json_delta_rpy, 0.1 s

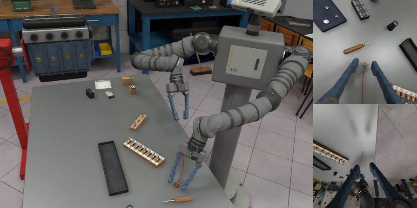R 449 -234 140, 50 34 -80, -63 77 -7, 32. L 735 -160 30, 44 -23 -87, -12 -97 19, 42. Camera 1464 -39 878, -80 -25 -55, -33 94 4

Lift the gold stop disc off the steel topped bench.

{}
